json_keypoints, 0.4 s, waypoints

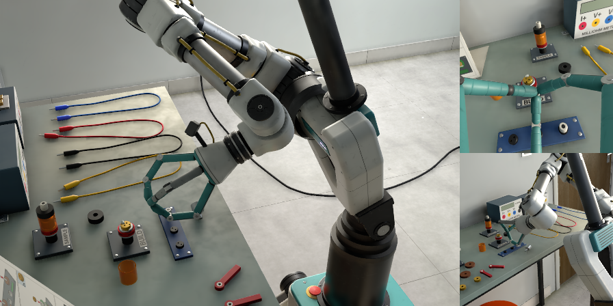R 556 54 64, 88 -4 -48, -35 -73 -59, 3, tips 0 -5 167, 8 3 168, -9 5 168. Camera 668 879 766, -27 -77 -57, -94 33 0
{"arm": {"points": [451.0, 58.5, 120.8, 560.5, 62.7, 70.5, 552.4, 45.8, 56.8], "thumb": [0.0, -5.3, 166.6], "index": [8.1, 2.9, 168.0], "middle": [-8.9, 4.6, 167.8]}}

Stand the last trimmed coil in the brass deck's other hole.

{"arm": {"points": [466.1, 66.8, 110.4, 582.8, 66.1, 80.6, 576.7, 58.0, 63.4], "thumb": [0.0, -5.6, 166.4], "index": [4.9, 3.2, 167.4], "middle": [-6.1, 3.4, 167.2]}}
